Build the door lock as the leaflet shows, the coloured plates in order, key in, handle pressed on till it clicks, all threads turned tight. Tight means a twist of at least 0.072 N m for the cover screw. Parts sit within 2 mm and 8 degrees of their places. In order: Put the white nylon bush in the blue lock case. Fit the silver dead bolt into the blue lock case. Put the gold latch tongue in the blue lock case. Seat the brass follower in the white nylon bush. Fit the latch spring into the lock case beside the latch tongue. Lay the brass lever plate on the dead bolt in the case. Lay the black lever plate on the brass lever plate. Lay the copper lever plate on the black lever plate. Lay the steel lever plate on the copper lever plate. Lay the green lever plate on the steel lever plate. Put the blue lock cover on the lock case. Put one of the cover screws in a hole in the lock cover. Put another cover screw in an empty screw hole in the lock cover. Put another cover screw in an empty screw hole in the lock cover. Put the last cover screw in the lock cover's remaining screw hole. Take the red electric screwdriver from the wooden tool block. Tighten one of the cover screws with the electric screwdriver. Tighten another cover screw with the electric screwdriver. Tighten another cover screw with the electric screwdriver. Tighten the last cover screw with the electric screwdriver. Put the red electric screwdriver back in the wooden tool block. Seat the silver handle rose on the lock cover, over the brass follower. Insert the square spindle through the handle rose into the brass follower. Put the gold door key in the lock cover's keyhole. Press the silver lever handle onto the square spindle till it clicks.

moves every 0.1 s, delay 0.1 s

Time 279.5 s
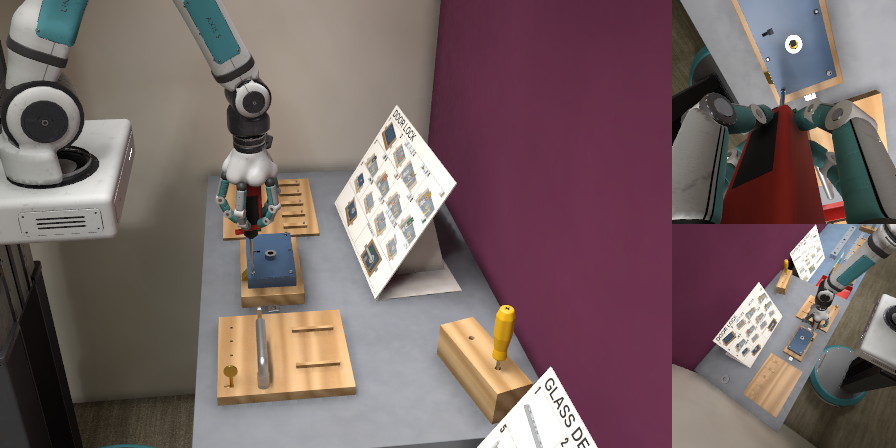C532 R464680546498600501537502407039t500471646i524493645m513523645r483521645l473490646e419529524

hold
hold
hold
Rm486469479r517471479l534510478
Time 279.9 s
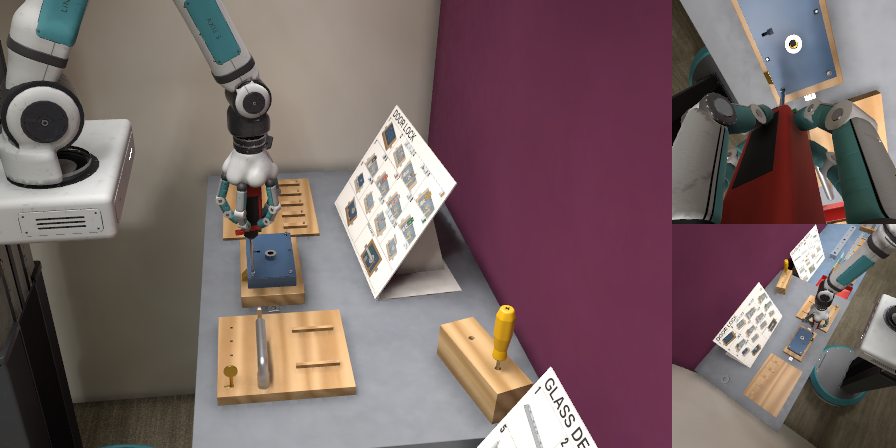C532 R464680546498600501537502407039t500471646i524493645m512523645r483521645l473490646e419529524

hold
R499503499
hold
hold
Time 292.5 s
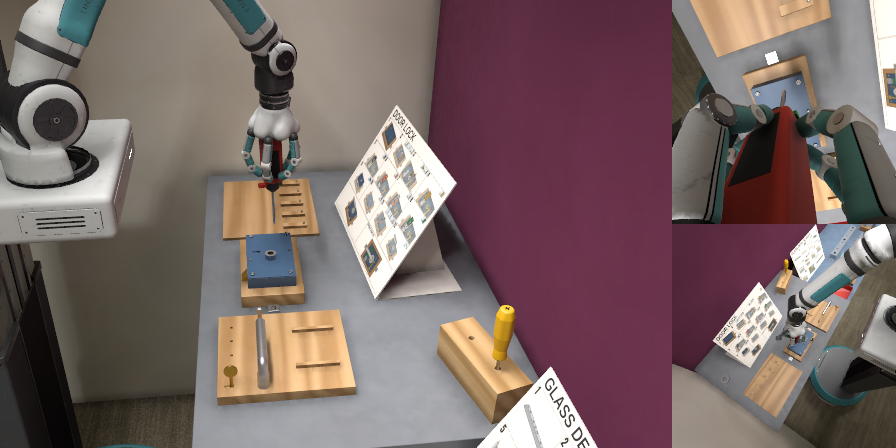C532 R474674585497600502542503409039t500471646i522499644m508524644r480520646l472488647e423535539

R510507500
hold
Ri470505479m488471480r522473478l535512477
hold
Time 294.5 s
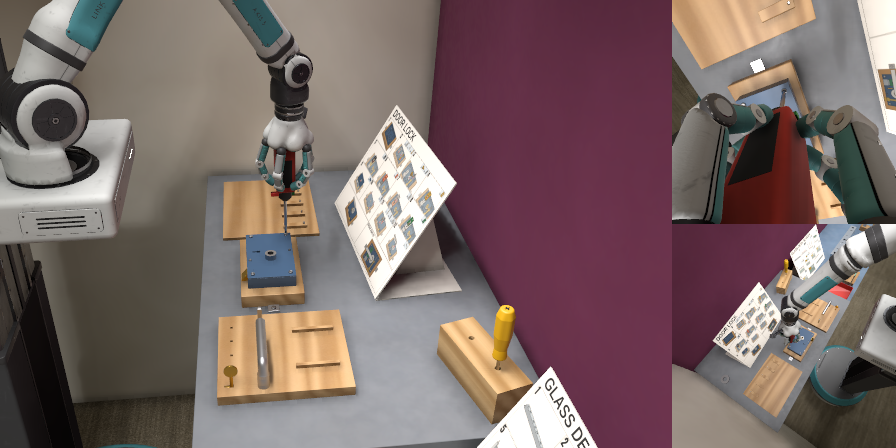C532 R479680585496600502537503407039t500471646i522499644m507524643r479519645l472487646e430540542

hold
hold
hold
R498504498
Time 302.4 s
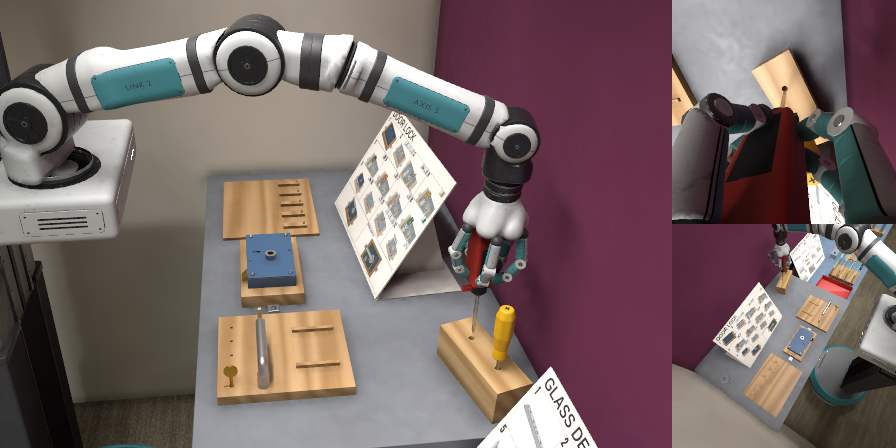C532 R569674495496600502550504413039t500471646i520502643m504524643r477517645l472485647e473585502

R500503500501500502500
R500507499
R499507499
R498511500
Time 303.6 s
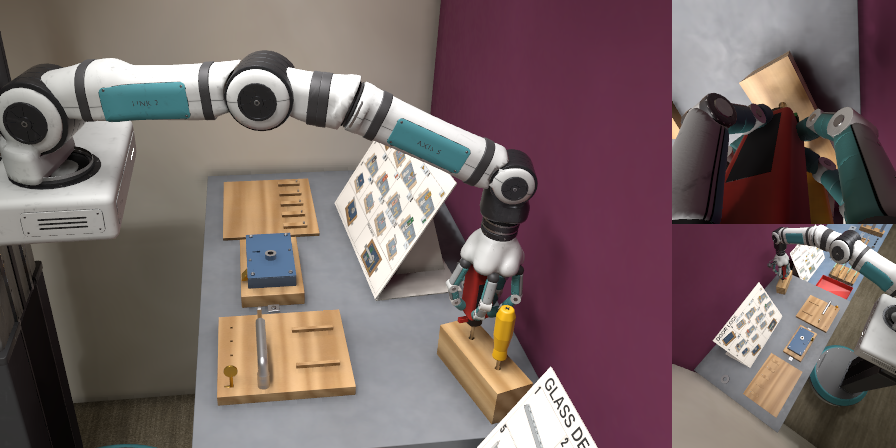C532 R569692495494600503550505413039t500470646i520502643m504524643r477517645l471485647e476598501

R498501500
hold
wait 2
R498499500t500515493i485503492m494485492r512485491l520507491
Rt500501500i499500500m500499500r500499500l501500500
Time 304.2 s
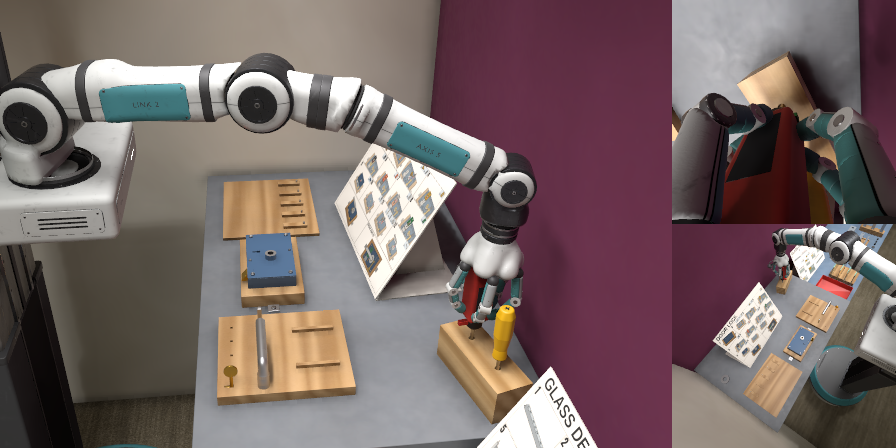C532 R569693495494600503550505413039t500470646i520501643m504524643r477517645l471485647e476599501

Rt500499500i501500500m501500500r500501500l500499500
Rm501500500
Rt500500499i500500499m501500499r501500499l501500499
Rt500500499i501500499r500500499l500500499
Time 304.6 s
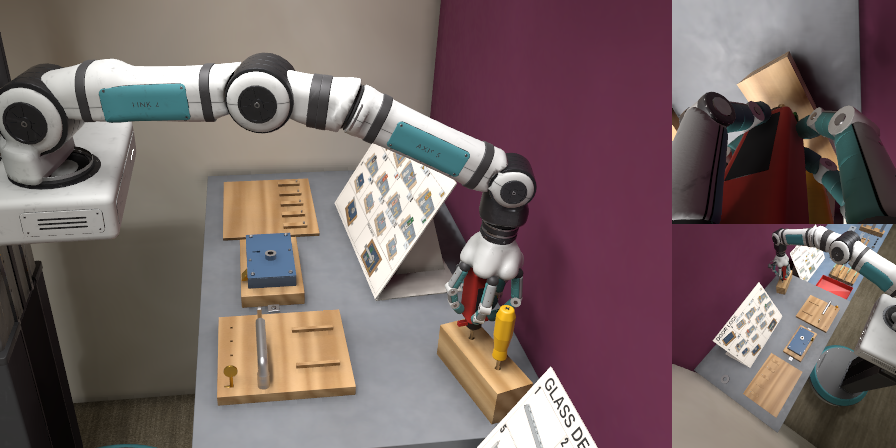C532 R569693495494600503550505413044t500468647i522501644m504526644r476519646l469484648e476599501

Rt500496499i505498500m504503500r498503499l497499499
Rt500491500i515491502m514508502r497510500l492501499
Rt500491500i514490503m517507503r499512501l492502500
Rt500496500i510491502m513504502r501509501l495503500
Ri505495501m507501501r502504501l499502500
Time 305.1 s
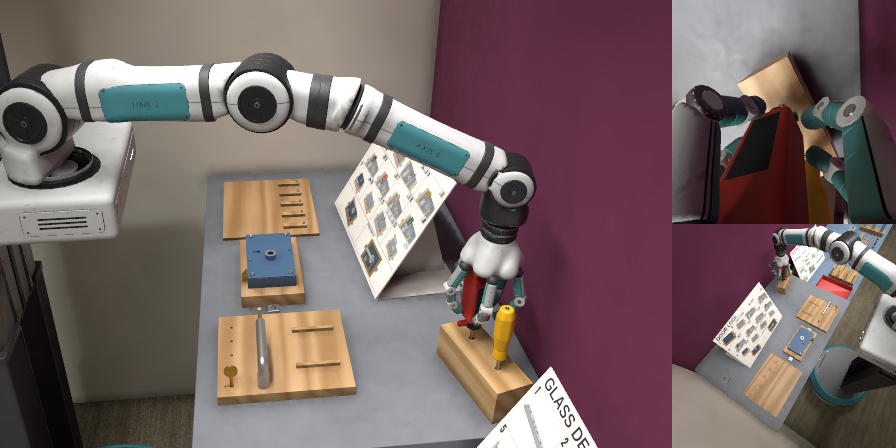C532 R569693495494600503550505413059t500460646i533494645m516532645r474527645l463485646e476599501

Ri502497501m503500501r502502501l501502500
R499492499i501498501
R499480499
R498467500
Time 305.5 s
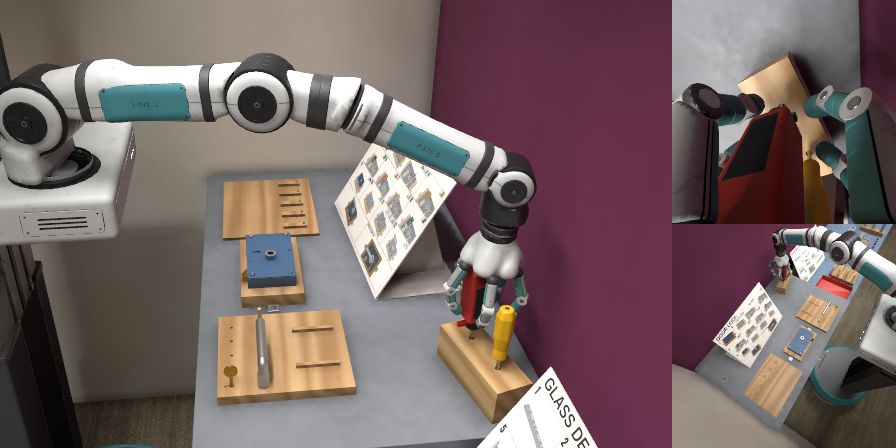C532 R569692495494600503550505413064t500459646i538489646m523533646r476532647l462487646e476599501

R498460500
R498460500500500499500
R499464500499500497500
R498470500498500496500
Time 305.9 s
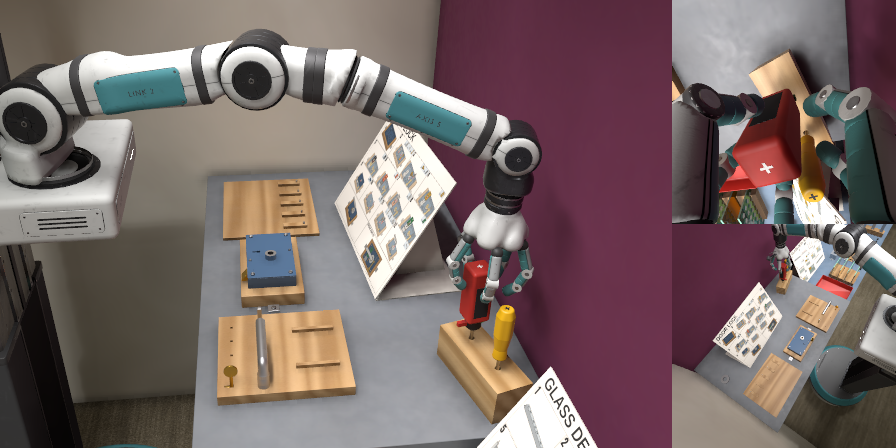C532 R569678495495600503550505413064t500459646i538488647m523533646r477532647l462487646e474589502

R498476500498500496500
R498484500
R499492500500500499500
hold
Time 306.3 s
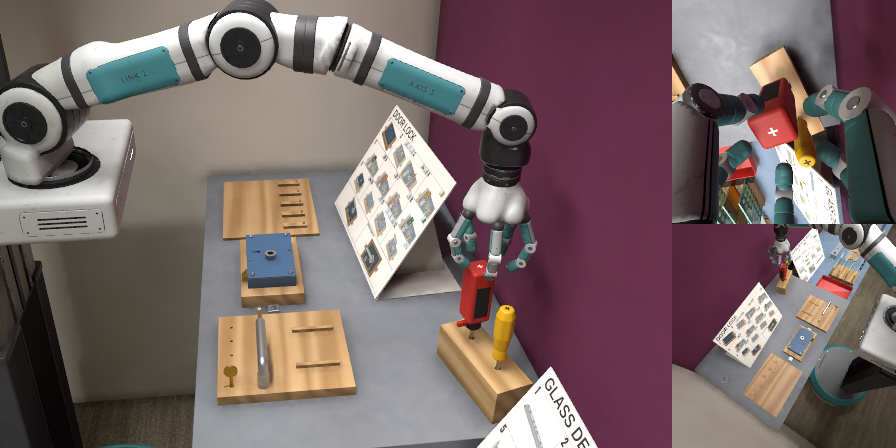C532 R569668495500600500550500413064t500459646i538488647m523533646r477532647l462488646e471579502

hold
hold
R489490502500498500500t500502500i497501500m499497500r502498500l503501500
R479482504500495500500i495501499m498496499r503496499l504502499
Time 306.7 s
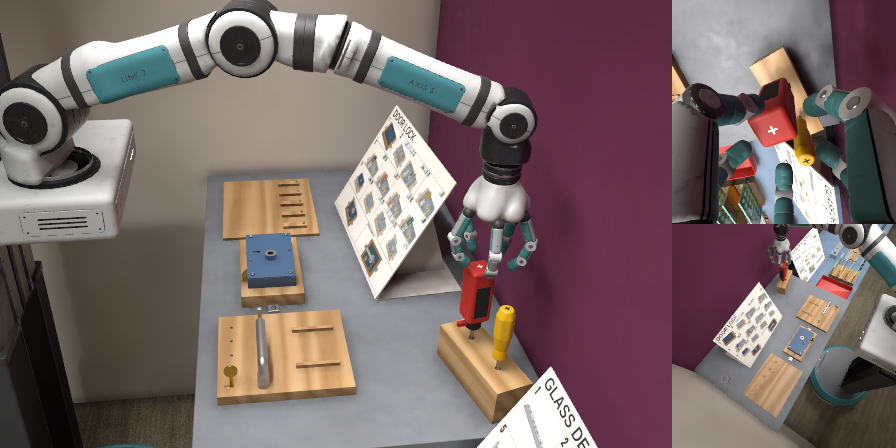C532 R569667495500600500550500413064t500459646i538488647m523533646r477532647l462488646e470578502

R467482507500490499500t500511497i484505494m490486494r510486494l516505494
R457491509500485500500t500501500i499500500m499499500r500499500l501500500
R451499511500480500500t500504499i495502499m497496499r503495499l505502499
R449504511500477501500t500497502i507498503m504506503r496506503l493498503
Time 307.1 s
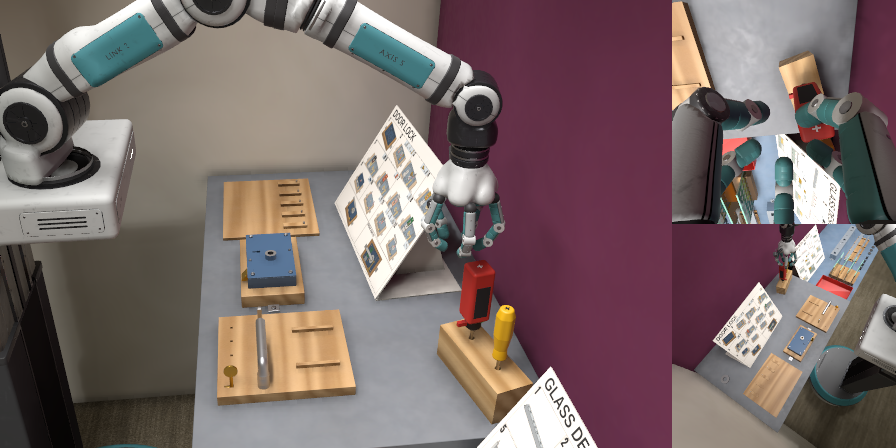C532 R554662499501600500564500423049t500465645i529490644m518525644r482525645l470490644e461561504

R449508511500476501500m503504502
R449512510500475501500
R450516510500474501500
R451519510500473500500r499501500
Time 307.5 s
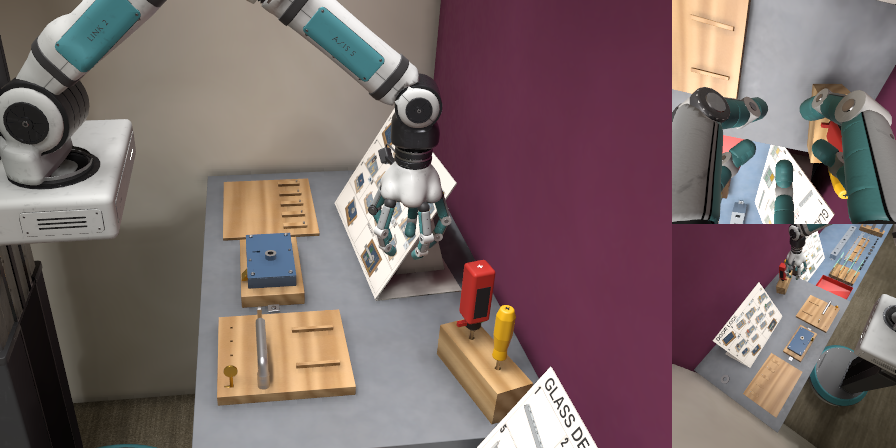C532 R533666504500600500587500452056t500463647i534489646m521529647r479529647l466489646e450547507

R452521511500472500500
R452521510500472501500
R452521510500473501500
R452520510500474500500
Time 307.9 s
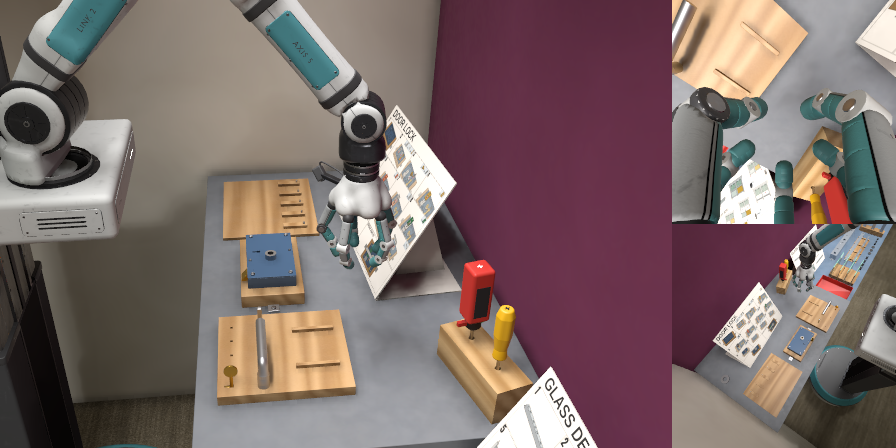C532 R513675509500600500600500491057t500463647i535489647m521529647r478530647l465489646e442540509

R452520510500476500500
R453520510500477501500
R457519509500480501500
R462517507501483500500
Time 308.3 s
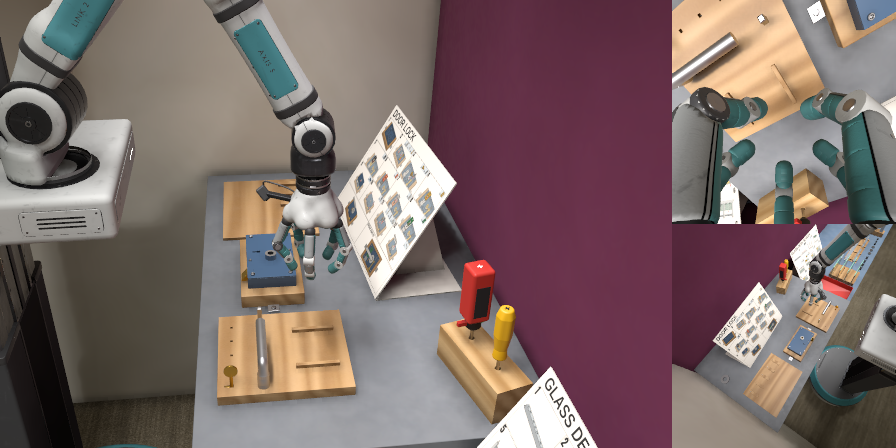C532 R493684514500600500597500526057t500463647i535489647m521529647r478530647l465489646e437537511

R468513506501487500500
R475510504500491500500
R485506502500495500500
hold
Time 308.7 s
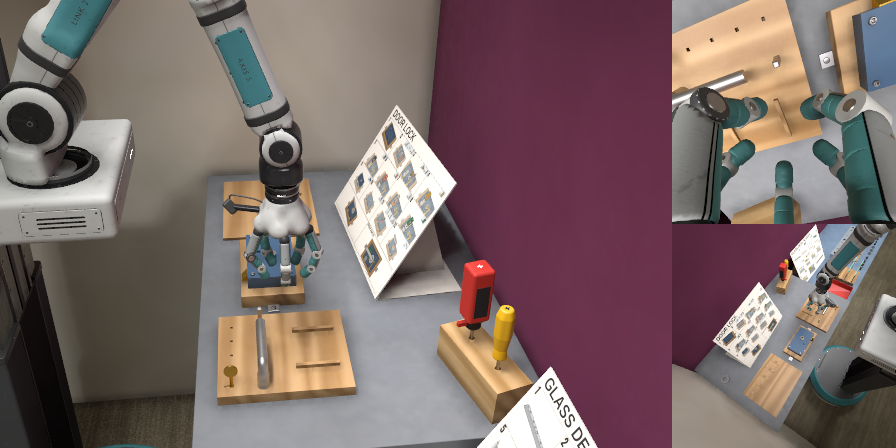C532 R481690517500600500591500542057t500463647i535489647m521529647r478530647l465489646e436536513

hold
R499499499
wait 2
B500501500
B500507500
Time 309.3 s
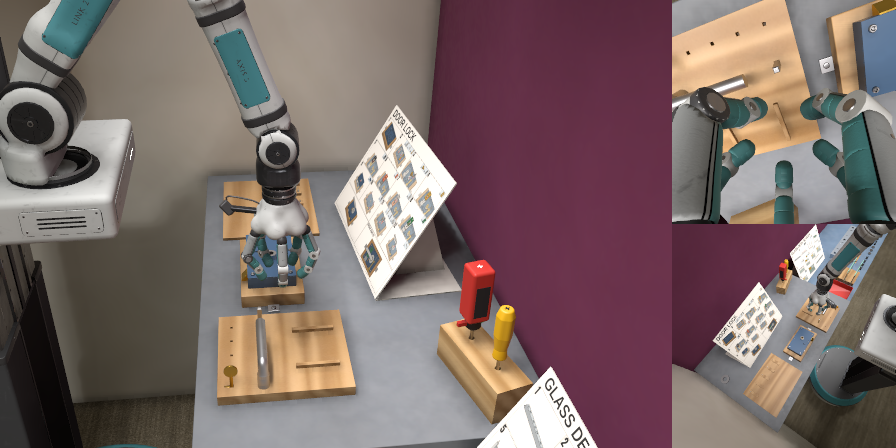C532 R480690517500600500590500543057t500463647i535489647m521529647r478530647l465489646e436536513

B500517500
B500529500
B500538500
B499546500
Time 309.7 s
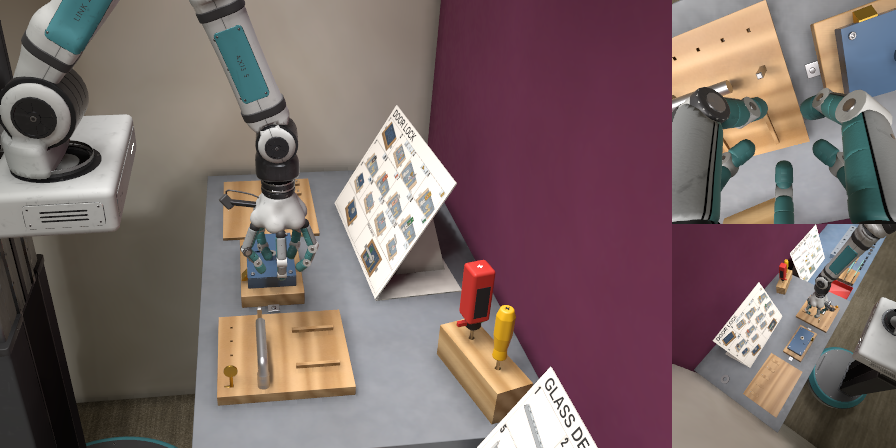C532 R479690525500600501590500543057t500463647i535489647m521529647r478530647l465489646e435536520

B499553500
B499558500
B499561500
B499563500
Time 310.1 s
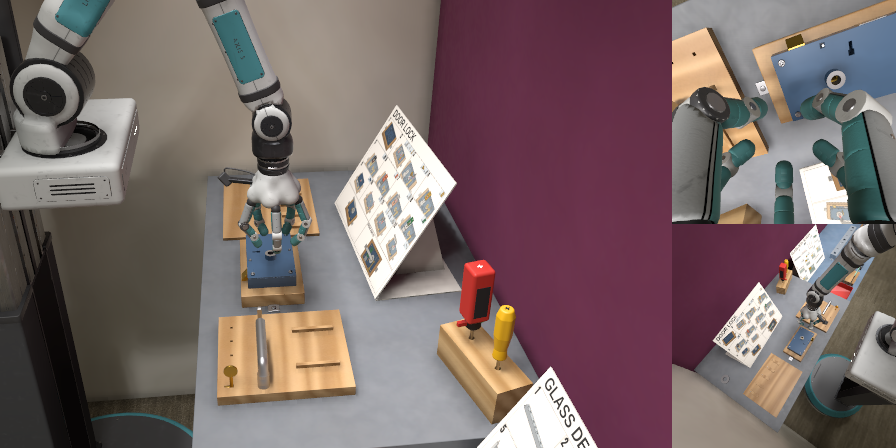C532 R475690548500600500590500543057t500463647i535489647m521529647r478530647l465489646e431536541

B500564500
B500562500
B499558500
B499553500
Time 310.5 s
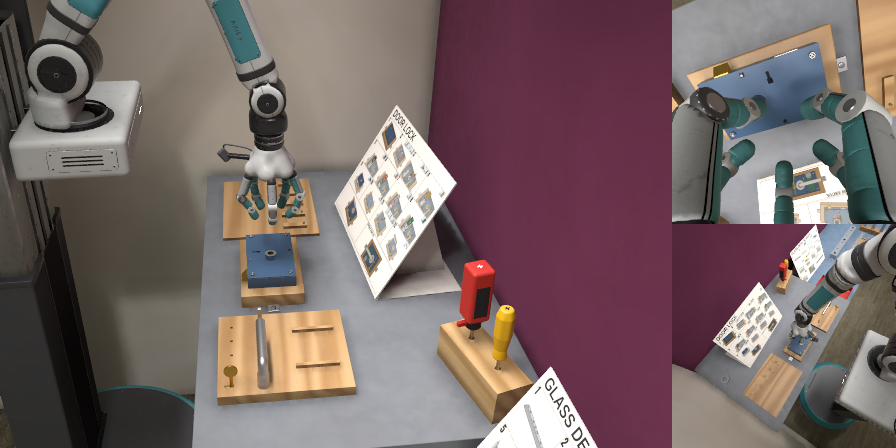C532 R471690575500600500590500543057t500463647i535489647m521529647r478530647l465489646e427536568

B499546500
B500538500
B500528500
B500518500
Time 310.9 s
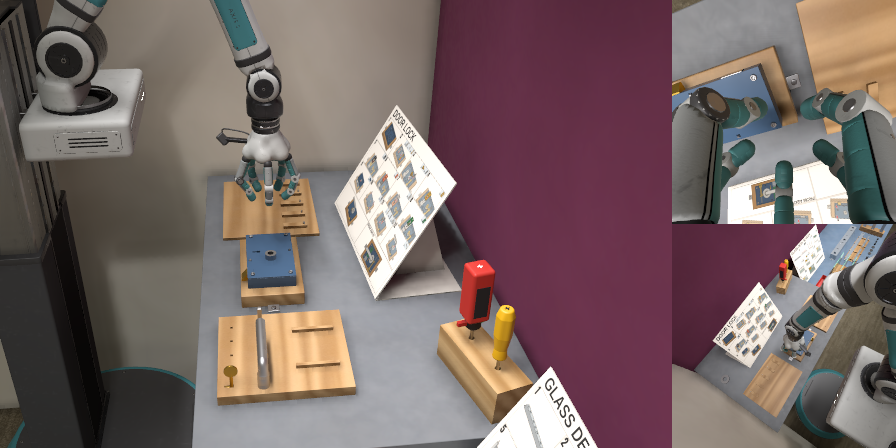C532 R468690593500600500590500543057t500463647i535489647m521529647r478530647l465489646e424536587

B499508500
hold
hold
hold
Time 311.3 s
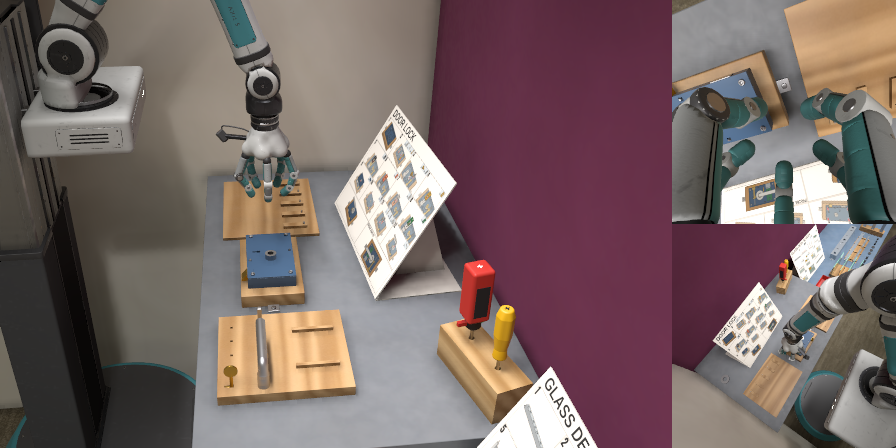C532 R467690596500600500590500543057t500463647i535489647m521529647r478530647l465489646e423536592

hold
hold
hold
hold
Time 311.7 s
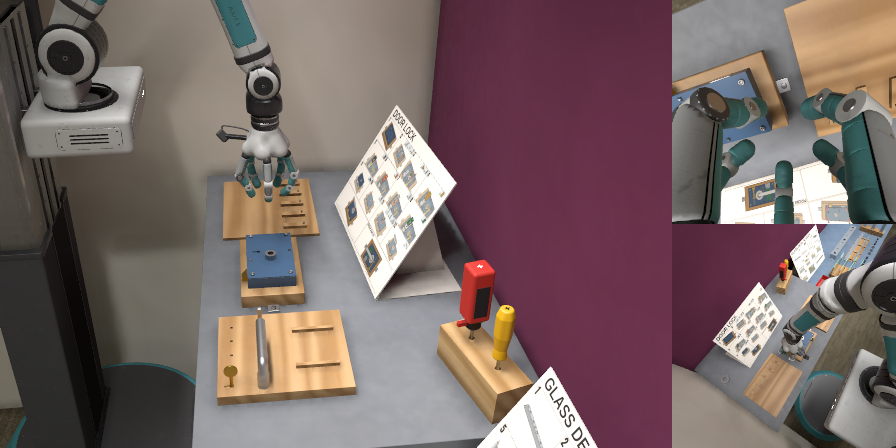C532 R467690596500600500590500543057t500463647i535489647m521529647r478530647l465489646e423536592

R507495513
R516491528
R524488540
R527488545
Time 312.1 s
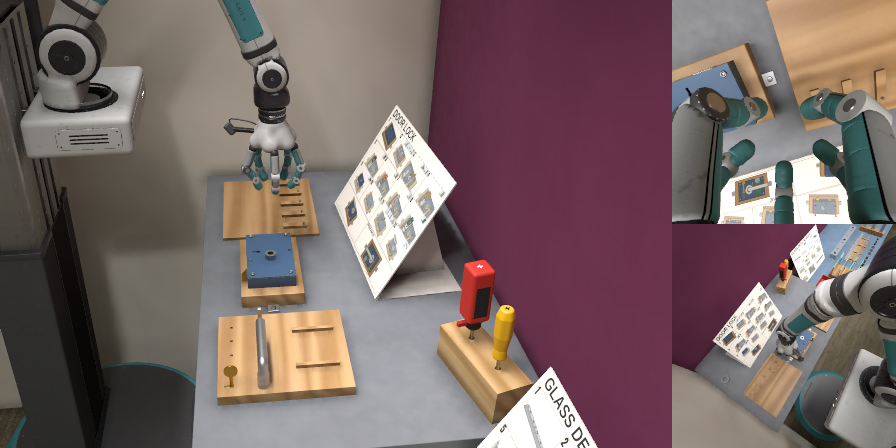C532 R472688604500600500590500543057t500463647i535489647m521529647r478530647l465489646e423536595

R528492548
R528499548
R528507547
R528514546
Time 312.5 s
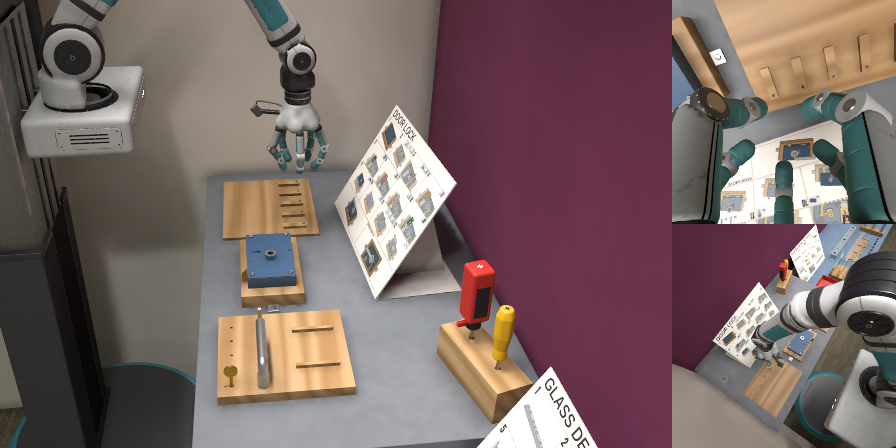C532 R485686624500600500590500543057t500463647i535489647m521529647r478530647l465489646e427540604

R527519544
R526522543
R526524543
R526524544
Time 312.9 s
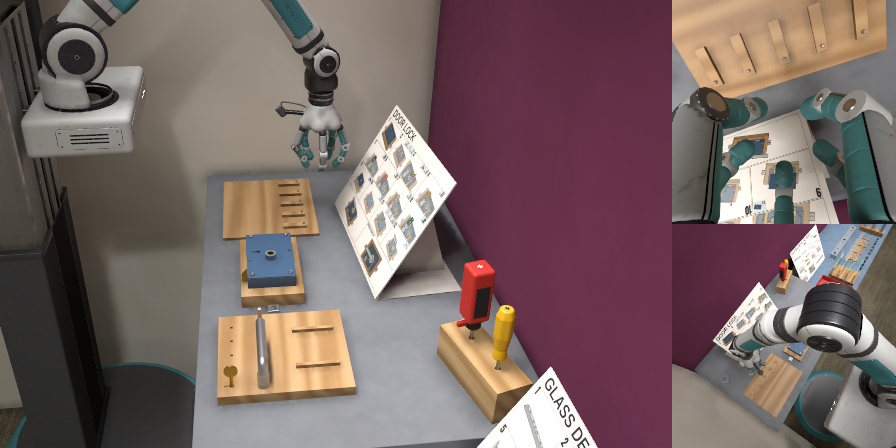C532 R497695644500600499590501543057t500463647i535489647m521529647r478530647l465489646e436552615

R526524544
R526524543
R526524543
R525523543
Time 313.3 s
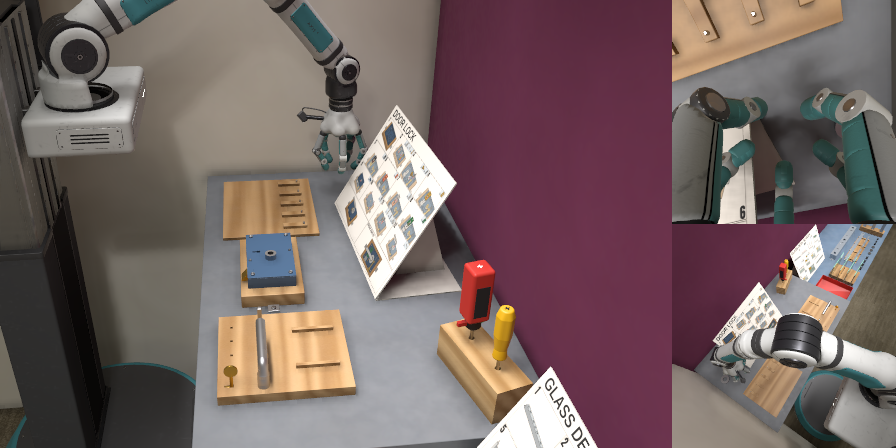C532 R509706662500600499590501543057t500463647i535489647m521529647r478530647l465489646e444570625

R523522539
R520521533
R515519524
R509517516
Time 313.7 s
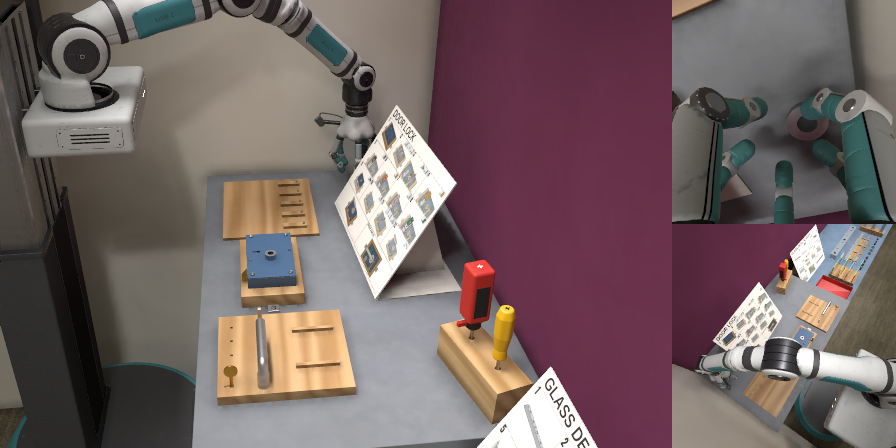C532 R519716678500600499590501543057t500463647i535489647m521529647r478530647l465489646e449591634

R504510507
R501503501
hold
hold
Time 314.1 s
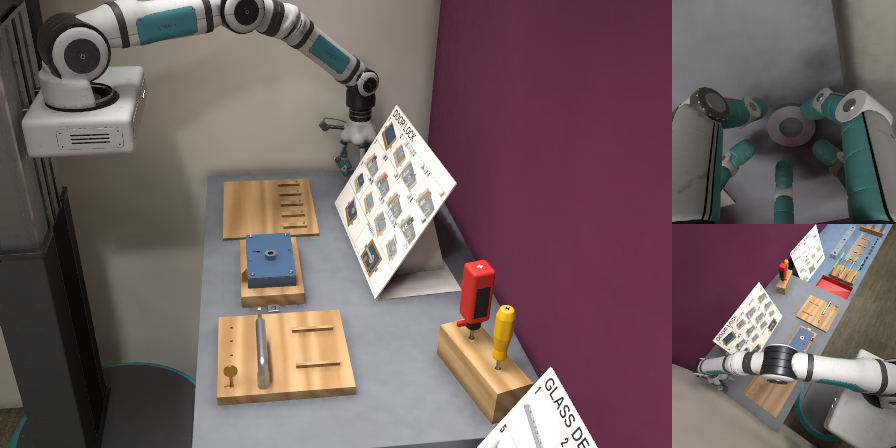C532 R521720682500600500590500543057t500463647i535489647m521529647r478530647l465489646e449600635

hold
hold
R500498498
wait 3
R499500500
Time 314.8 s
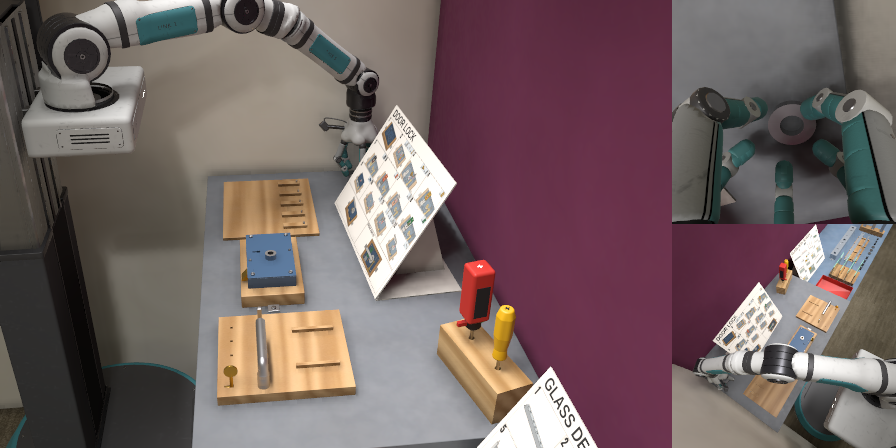C532 R522720681500600500590500543057t500463647i535489647m521529647r478530647l465489646e449600635

R500502501
R500503501
R500504501
R499504501
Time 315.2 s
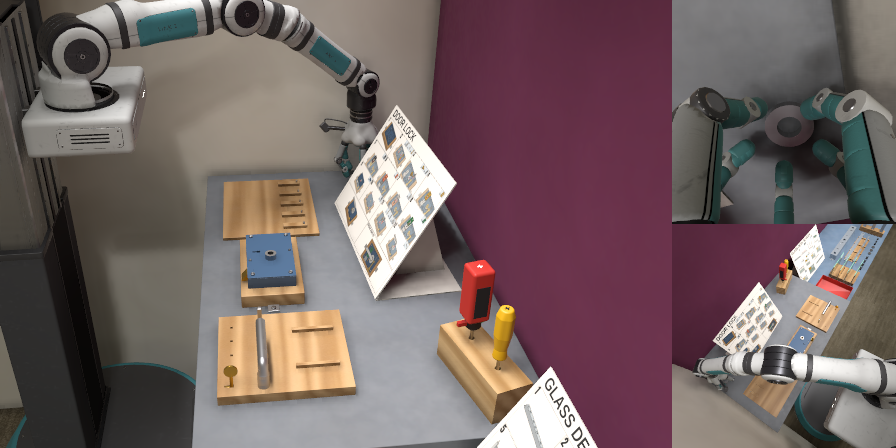C532 R522721682500600500590500543057t500463647i535489647m521529647r478530647l465489646e449602635

R500504501
R500503501
R499504501
R499505500
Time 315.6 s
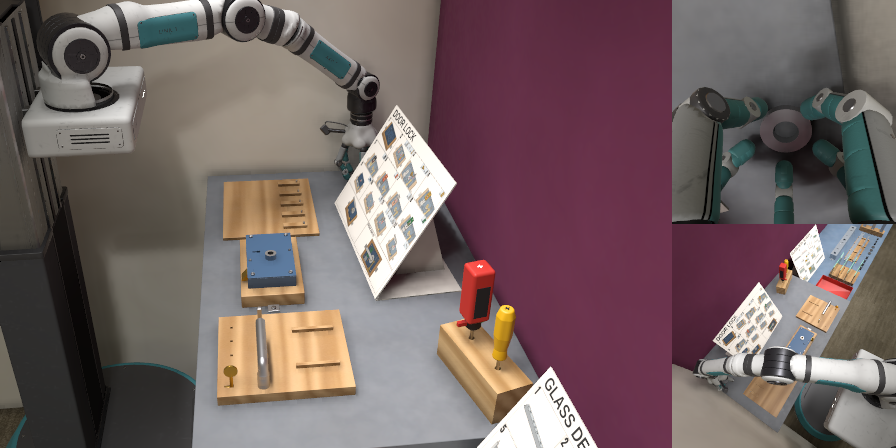C532 R522723683500600500590500543057t500463647i535489647m521529647r478530647l465489646e449605636

R499505499
R499504499
R500502499
hold
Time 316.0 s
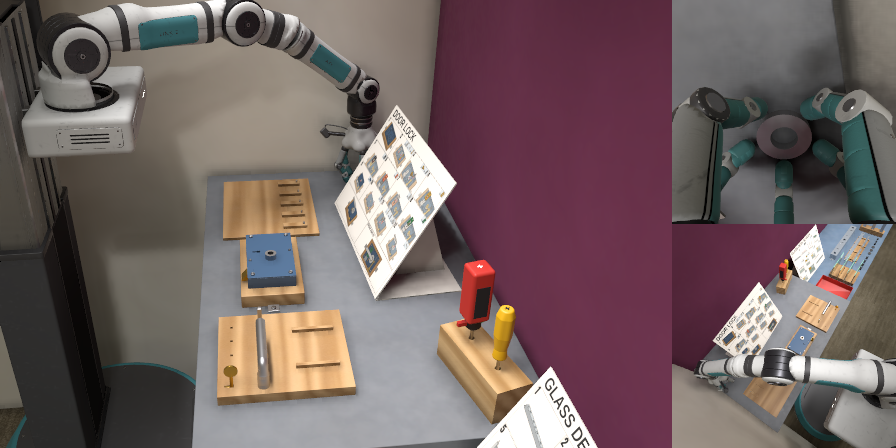C532 R522725683500600500590500543057t500463647i535489646m521529647r478530647l465489646e449607636

Ri501500500
hold
Rt500502500i499500500m499499500r501499500l501500500
Rt500505500i495501500m497496500r503496500l504502500
Rt500508500i492503500m495493500r505493500l508503500
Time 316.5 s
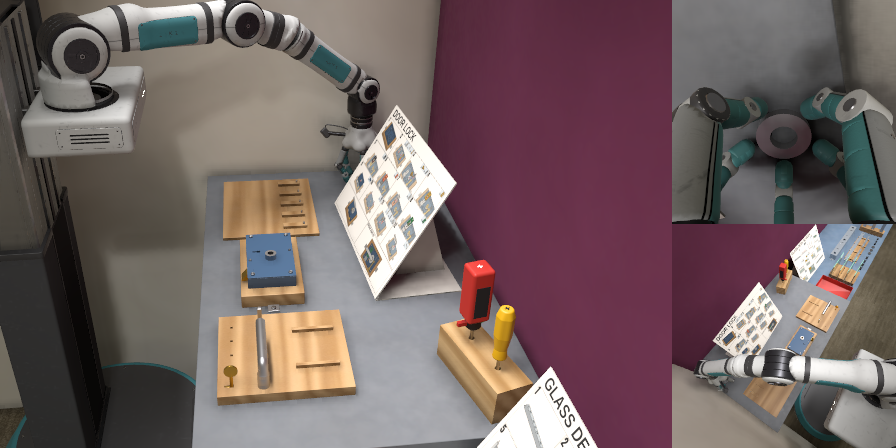C532 R522725683500600500590500543056t500464647i534489646m521529647r479529647l466489646e450608636

Rt500510500i490504500m494492500r506492500l510503500
Rt500511500i490504500m494492500r506491500l511503500
Rt500503498i496501498m497496498r503496498l503501498
Rt500506495i491503494m494492494r506492494l508503494
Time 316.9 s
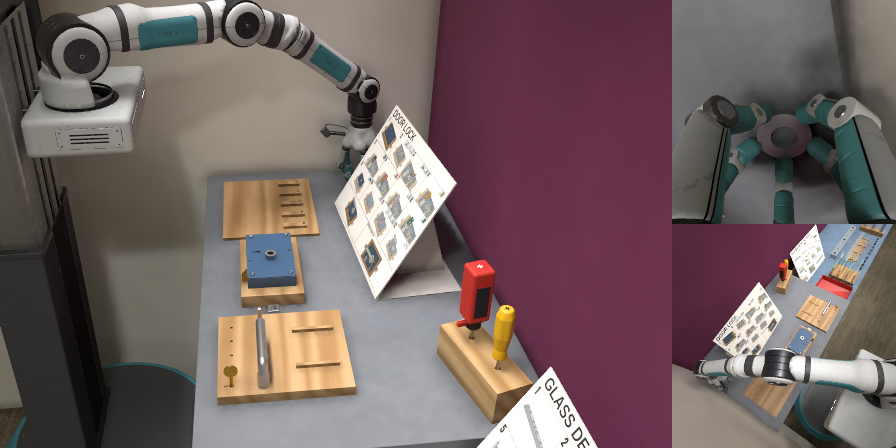C532 R522725683500600500590500543045t500470649i529491648m518525648r482525648l472491648e450608636

Rt500509494i487504492m491488492r509488492l512504493
Rm492489494r508489494
Ri488504495r508490495l511504496
Ri488503495
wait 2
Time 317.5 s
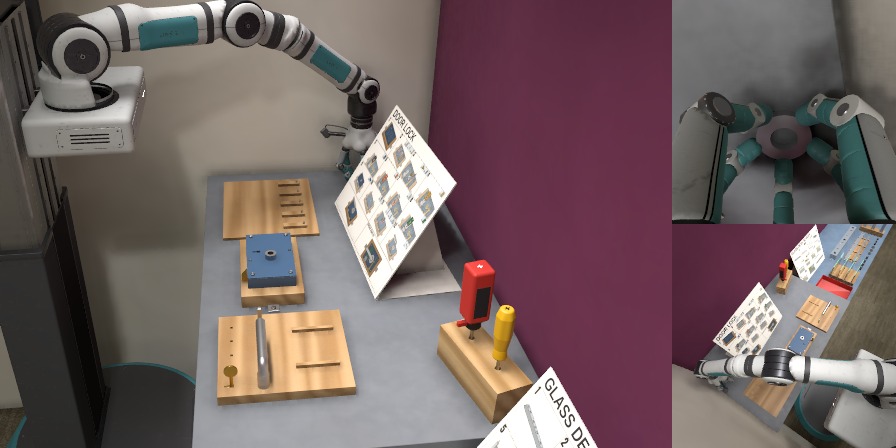C532 R522725683500600500590500543044t500470646i529491646m518524646r482524646l472491646e450608636

R498498499
R498496499
R499492499
R499487498
R499475498
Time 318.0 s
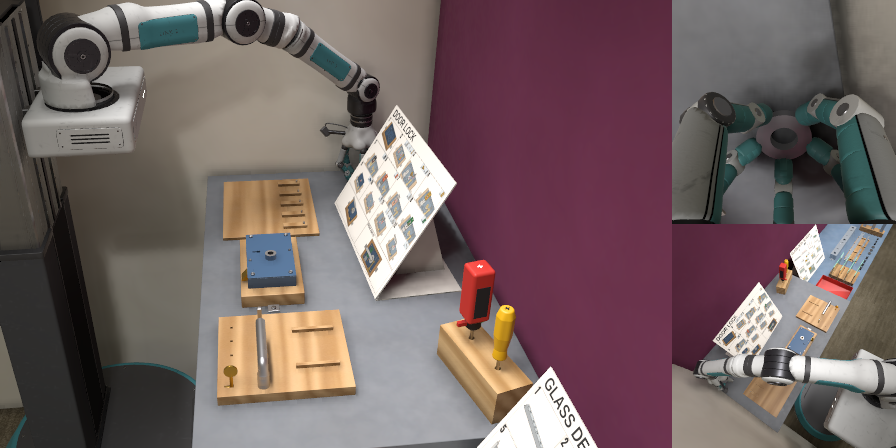C532 R522724683500600500590500543044t500470646i529491646m518524646r482524646l472491646e449607636

R498464496
R495455487
R490454476
R485462463500501501500
